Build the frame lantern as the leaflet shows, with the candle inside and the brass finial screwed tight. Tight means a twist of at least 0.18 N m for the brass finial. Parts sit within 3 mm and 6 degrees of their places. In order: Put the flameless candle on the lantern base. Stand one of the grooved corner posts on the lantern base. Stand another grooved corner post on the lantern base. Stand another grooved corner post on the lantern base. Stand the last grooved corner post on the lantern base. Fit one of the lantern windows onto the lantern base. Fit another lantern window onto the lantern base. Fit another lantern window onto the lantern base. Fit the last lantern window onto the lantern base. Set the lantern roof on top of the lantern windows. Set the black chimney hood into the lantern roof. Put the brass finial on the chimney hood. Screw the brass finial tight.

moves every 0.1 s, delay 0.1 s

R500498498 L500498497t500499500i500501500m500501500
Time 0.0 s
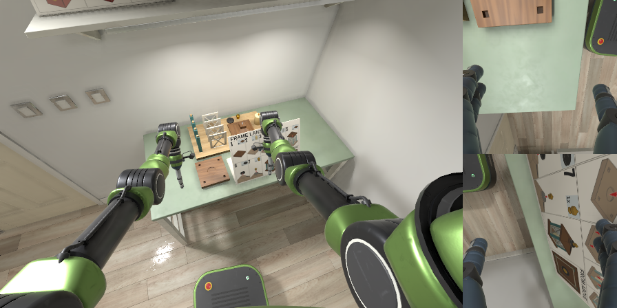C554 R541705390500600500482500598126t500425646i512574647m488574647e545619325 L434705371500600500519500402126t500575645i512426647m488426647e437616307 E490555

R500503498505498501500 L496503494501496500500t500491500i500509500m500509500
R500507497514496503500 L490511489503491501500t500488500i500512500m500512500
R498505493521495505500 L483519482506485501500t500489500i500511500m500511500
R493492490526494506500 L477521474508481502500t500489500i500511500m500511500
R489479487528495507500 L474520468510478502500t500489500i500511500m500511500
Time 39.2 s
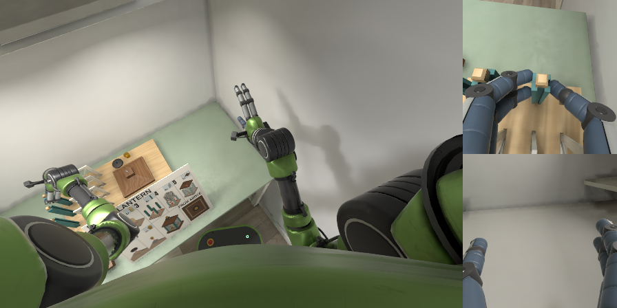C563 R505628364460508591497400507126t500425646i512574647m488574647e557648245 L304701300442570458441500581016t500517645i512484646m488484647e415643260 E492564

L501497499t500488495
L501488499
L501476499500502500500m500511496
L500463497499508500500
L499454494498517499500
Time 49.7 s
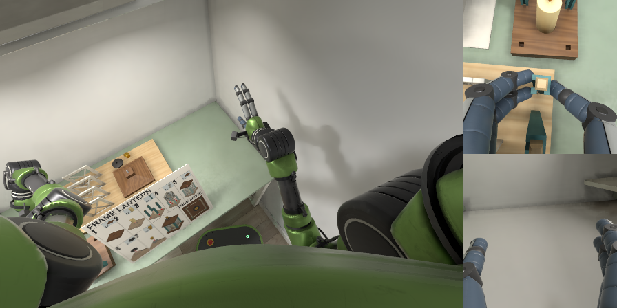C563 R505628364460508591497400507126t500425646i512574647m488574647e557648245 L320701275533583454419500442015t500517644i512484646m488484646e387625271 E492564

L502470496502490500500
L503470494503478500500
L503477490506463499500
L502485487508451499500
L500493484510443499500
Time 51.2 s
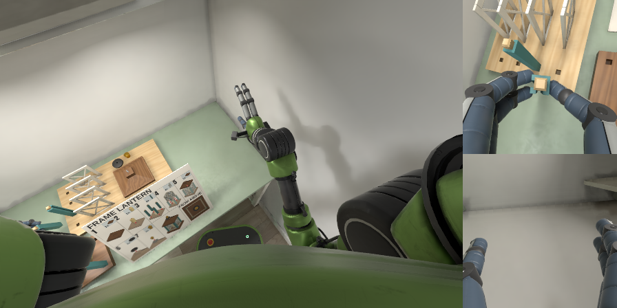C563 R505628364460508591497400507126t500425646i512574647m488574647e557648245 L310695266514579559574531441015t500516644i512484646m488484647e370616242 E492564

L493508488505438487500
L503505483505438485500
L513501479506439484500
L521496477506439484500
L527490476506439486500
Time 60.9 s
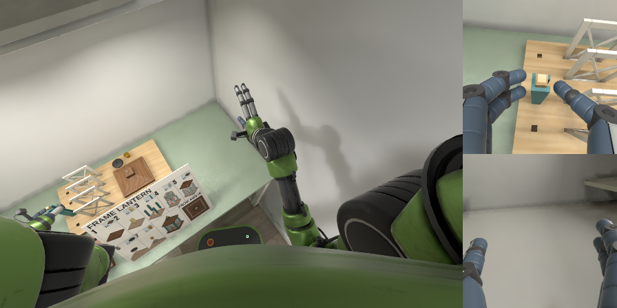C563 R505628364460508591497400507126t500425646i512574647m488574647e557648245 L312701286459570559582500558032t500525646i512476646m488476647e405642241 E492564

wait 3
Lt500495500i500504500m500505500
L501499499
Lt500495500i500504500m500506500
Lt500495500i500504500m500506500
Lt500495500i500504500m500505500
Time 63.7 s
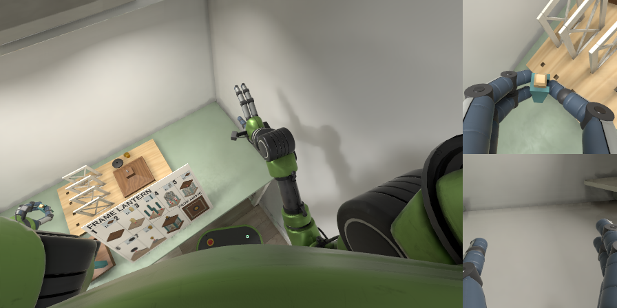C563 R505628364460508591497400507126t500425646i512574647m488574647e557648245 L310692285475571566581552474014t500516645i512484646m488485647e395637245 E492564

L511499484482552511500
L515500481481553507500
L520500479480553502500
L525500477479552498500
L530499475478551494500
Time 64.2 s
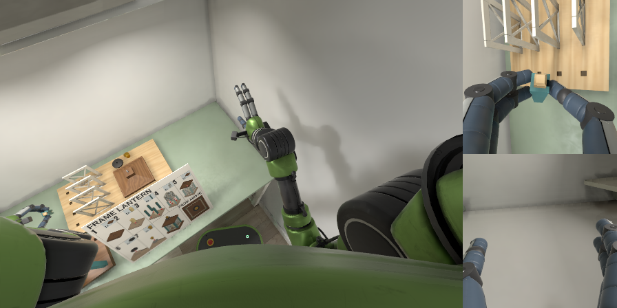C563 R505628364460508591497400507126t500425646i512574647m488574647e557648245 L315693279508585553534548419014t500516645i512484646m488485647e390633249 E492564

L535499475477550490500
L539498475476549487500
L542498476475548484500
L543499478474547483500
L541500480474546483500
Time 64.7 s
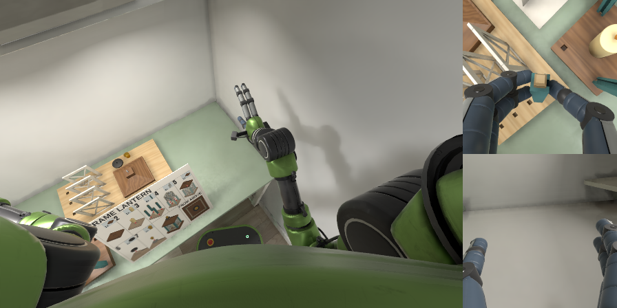C563 R505628364460508592497400507126t500425646i512574647m488574647e557648245 L329693269542591508475519405014t500516645i512484646m488485647e393634256 E492564

L539503483474545484500
L533503487477541487500
L526503491481533490500
L518502494487523494500
L510501496493513496500
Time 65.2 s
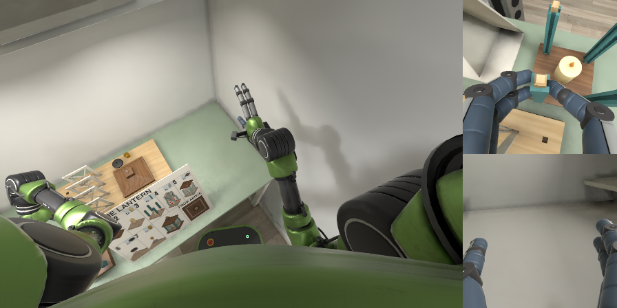C563 R505628364460508592497400507126t500425646i512574647m488574647e557648245 L343693261547574452427502431014t500516645i512484646m488485647e405640260 E492564

hold
L502500498499502499500
L502500499
hold
hold
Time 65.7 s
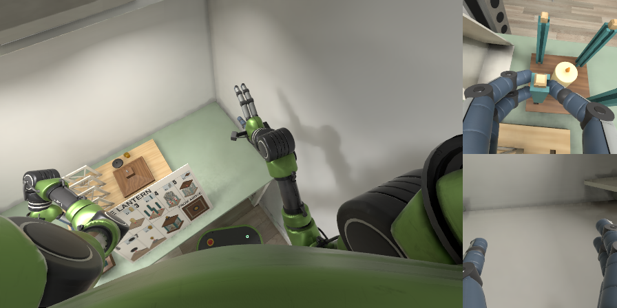C563 R505628364460508591497400507126t500425646i512574647m488574647e557648245 L345694260544569443420500440014t500516645i512484646m488485647e409641260 E492564

hold
L500504499503499500500m500513494
L500510499505498500500
L500514499505498500500
L500514499
L500514499
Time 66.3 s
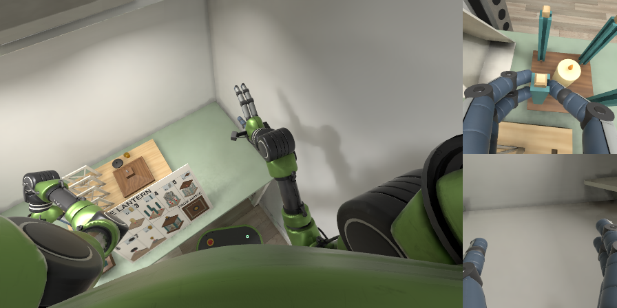C563 R505628364460508591497400507126t500425646i512574647m488574647e557648245 L345696260545571446421503439014t500516645i512484646m488485647e408641260 E492564

L501512499
L502512498
hold
hold
hold
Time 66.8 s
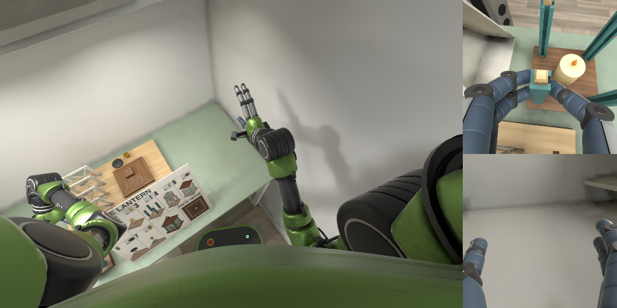C563 R505628364460508591497400507126t500425646i512574647m488574647e556648245 L345700260545572446421503438014t500515645i512484646m488485646e407640260 E492564

hold
L501497499t500489496i500510496m500513496
L501492499
L501491499
L501492499
hold
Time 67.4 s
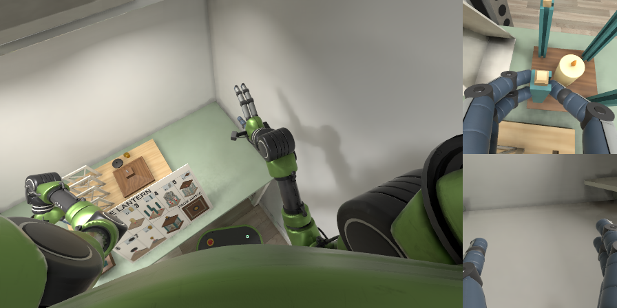C563 R505628364460508591497400507126t500425646i512574647m488574647e557648245 L345699260545572447421503439014t500516645i512484646m488485647e408641260 E492564

hold
hold
hold
L501503499500501500500
L502507499499502501500
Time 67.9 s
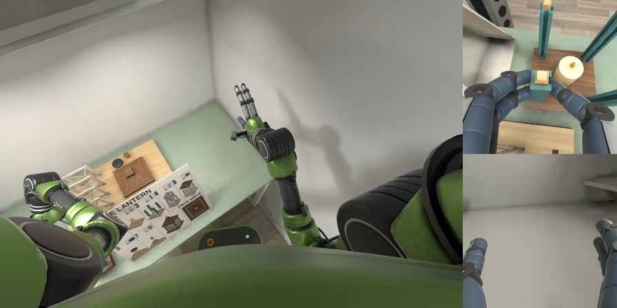C563 R505628364460508591497400507126t500425646i512574647m488574647e557648245 L345698260545572447421503439014t500516645i512484646m488485647e408641260 E492564

L502510499
L502511499
L501510499
L501509500
L501507500
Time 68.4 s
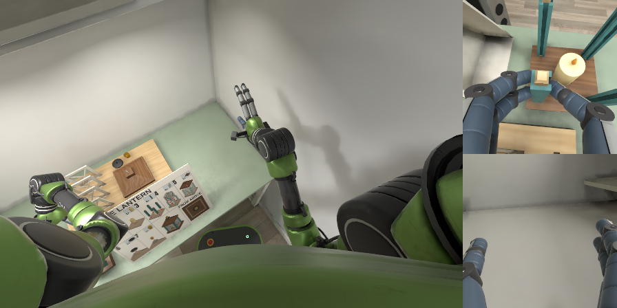C563 R505628364460508591497400507126t500425646i512574647m488574647e557648245 L345702260543571445420502440014t500516645i512484646m488485647e408641260 E492564

hold
hold
hold
hold
L501501499t500491497i500507498m500509497
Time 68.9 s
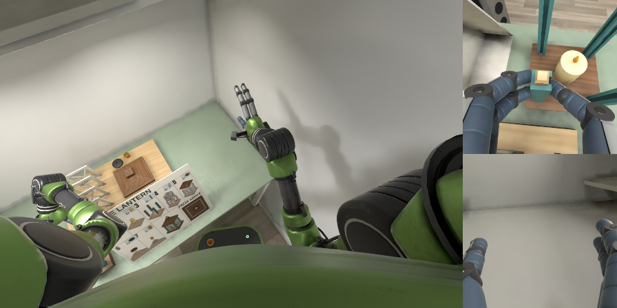C563 R505628364460508591497400507126t500425646i512574647m488574647e557648245 L345703261543572445420502440014t500516645i512484646m488485647e407640260 E492564

L501500499t500497499i500502499m500503499
Lt500501500i500499500m500499500
L501497498t500502500i500498500m500498500
L501488498t500503500i500497500m500497500
L501477499t500504500i500496500m500496500
L498468501502496500500t500506500i500494500m500493500
L495466504503490499500i500496501m500495500
L483476511508475499500
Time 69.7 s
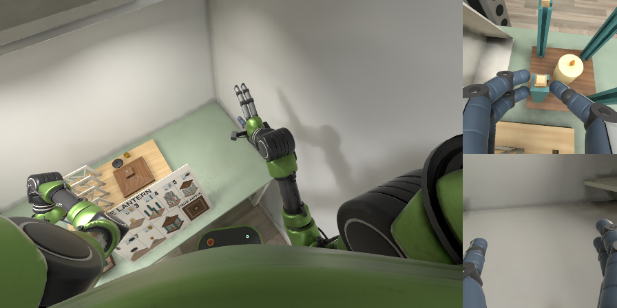C563 R505628364460508591497400507126t500425646i512574647m488574647e557648245 L345698260543572446420502439025t500522646i512479646m488480647e409641259 E492564

L472488519513460499500i500499500
L463500527517445501500
L459506532518437504500
L458508535516432509500
L461507538513429512500
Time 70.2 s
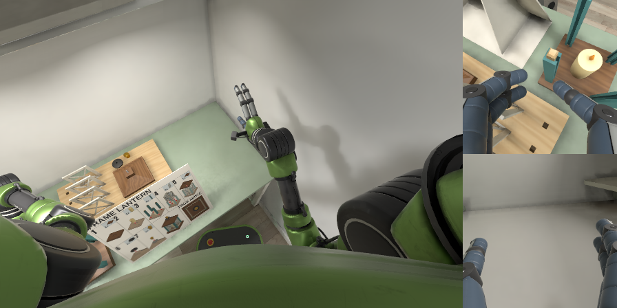C563 R505628364460508591497400507126t500425646i512574647m488574647e557648245 L335694269561578487461515409031t500525646i512477646m488477647e386628262 E492564

L463506541507428514500
L465505543503427513500
L466504543499427510500
L468502542497426506500
L473498540495427503500
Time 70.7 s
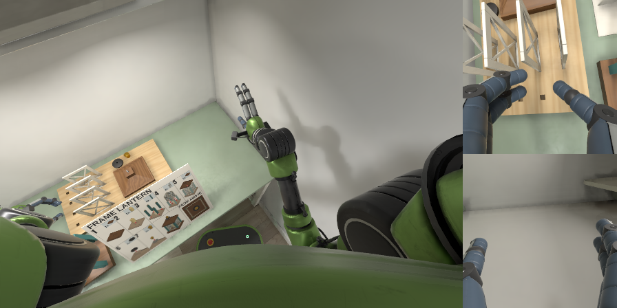C563 R505628364460507591497400507126t500425646i512574647m488574647e557648245 L319697287529586543549525416031t500525646i512477646m488477647e373617258 E492564

L480493537493427500500
L492486533489428497500
L503480529486428493500
L513477526485429489500
L517478525486430486500
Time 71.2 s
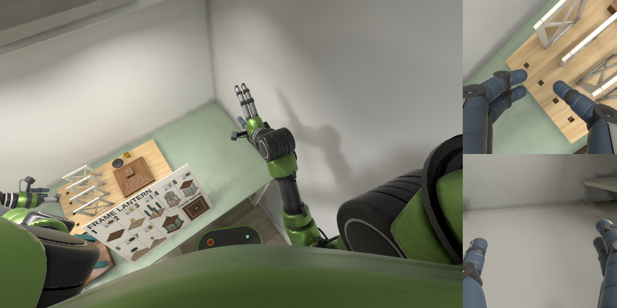C563 R505628364460508592497400507126t500425646i512574647m488574647e557648245 L310695301484592537598520492031t500525646i512477646m488477647e383626258 E492564

L517483525490429485500
L515489527493429485500
L512496529497428487500
L510501530499427488500
L508503530502427490500
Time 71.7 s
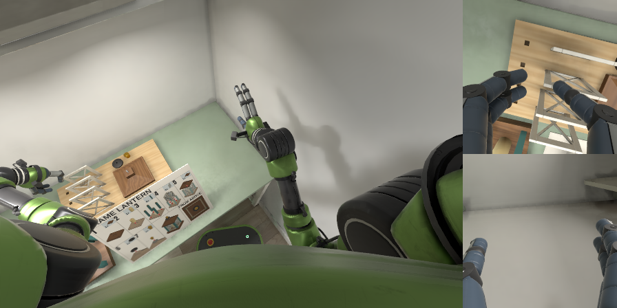C563 R505628364460508591497400507126t500425646i512574647m488574647e557648245 L314689311483598504565508575031t500525646i512477646m488477647e392632262 E492564

L507504530503427491500
L506504529505430492500
L505504527505435494500
L504504522505447496500
L503504517504460498500
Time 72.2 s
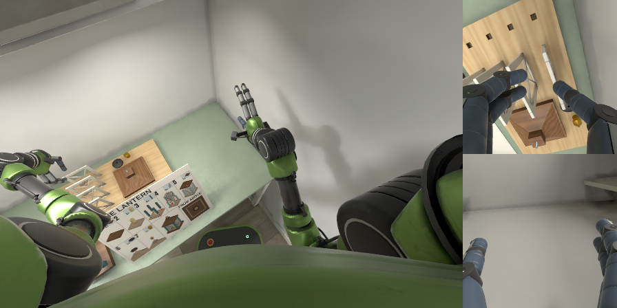C563 R505628364460508592497400507126t500425646i512574647m488574647e557648245 L316691322497600497475503597031t500525646i512477646m488477647e398634265 E492564

L502502510503475499500
hold
hold
hold
hold
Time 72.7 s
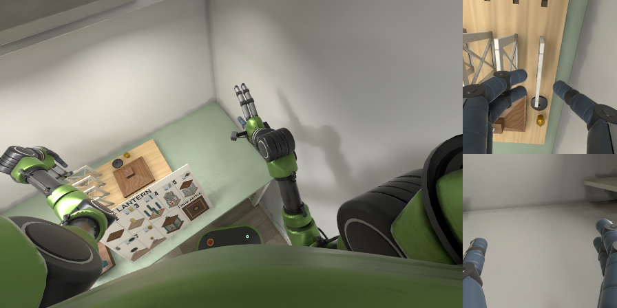C563 R505628363460508591497400507126t500425646i512574647m488574647e557648245 L317692327500600500442500581031t500525646i512477646m488477647e400635267 E492564

L501499499
L501500499t500496500i500504500m500505499
L501509499t500495500
L501519498t500495500i500504500
L501526498t500497499i500501500
L501526498t500494498i500505499m500505499
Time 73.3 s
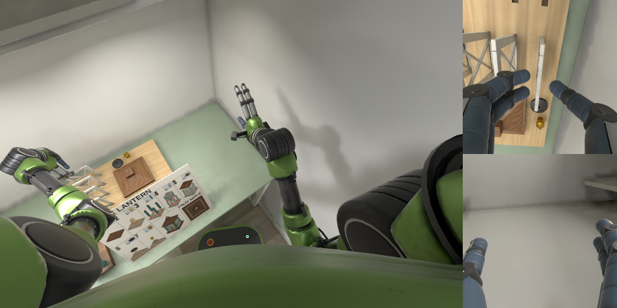C563 R505628363460508591497400507126t500425646i512574647m488574647e557648245 L317696327500600500442500581022t500520646i512481646m488481646e400635267 E492564

L501519499t500498500i500501500m500501500
L501510499t500495499i500503499m500503499
Lt500503501i500499501m500499501
hold
hold
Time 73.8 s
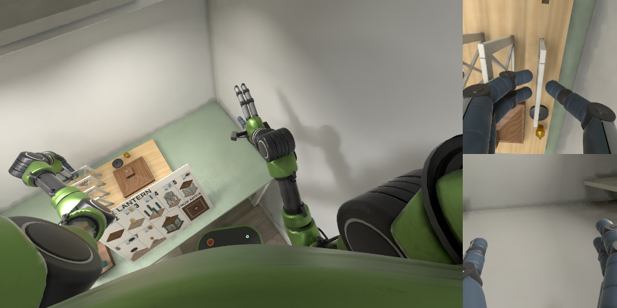C563 R505628363460508591497400507126t500425646i512574647m488574647e557648245 L317702327500600500442500581017t500517645i512482646m488483646e400635267 E492564

Lt500497500i500504500m500504500
Li500505500m500505500
Lt500496500i500505500m500505500
Lt500496500i500505500m500505500
Lt500496501i500505500m500505500
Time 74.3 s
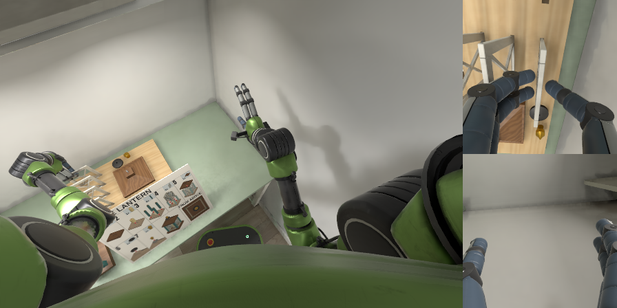C563 R505628363460508591497400507126t500425646i512574647m488574647e557648245 L317702327500600500442500581011t500515645i512486647m488487647e400635267 E492564

Lt500496500i500506500m500505500
Lt500495500i500506500m500506500
Lt500499500i500506500m500501500
Lt500495498i500503498m500504498
Lt500490495i500506496m500507496
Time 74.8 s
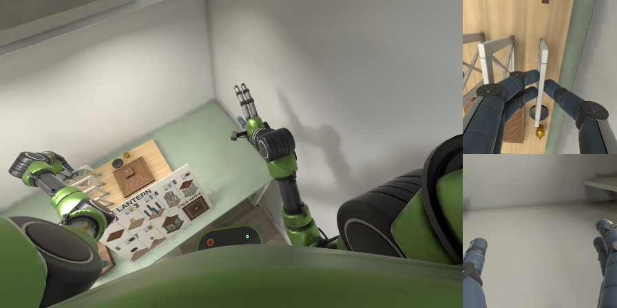C563 R505628364460508591497400507126t500425646i512574647m488574647e557648245 L317702327500600500442500581003t500512646i512492648m488491647e400635267 E492564

L501497499t500486493i500509495m500510495
L501487499
L500474499500501500500i500510496
L498457498500505500500
L494443497500513500500
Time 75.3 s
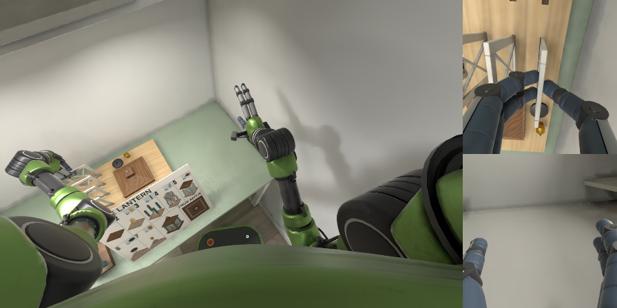C563 R505628363460508591497400507126t500425646i512574647m488574647e557648245 L317698327500600500442500582001t500510645i512492647m488492646e400635267 E492564

L487432494500527499500
L480427490499541498500
L475431485498552498500
L473440481498558498500
L475455476497561498500
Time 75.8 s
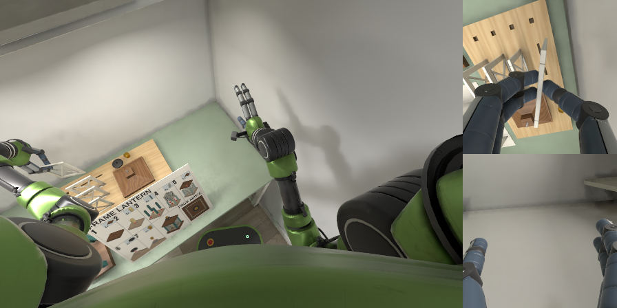C563 R505628363460508591497400507126t500425646i512574647m488574647e557648245 L310673324501600498483502599001t500510645i512492647m488492646e391629268 E492564

L477470471496562499500
L481489468495562500500
L485506467494562501500
L489523468494561503500
L491535471495561505500
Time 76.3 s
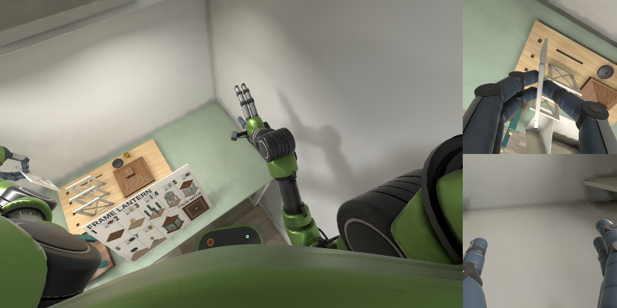C563 R505628364460508591497400507126t500425646i512574647m488574647e557648245 L302666312496600491562509578001t500510645i512492647m488492646e374613269 E492564

L493544472495561506500
L495548473496561507500
L499547472497562507500
L502544471499562507500
L507536468499562506500
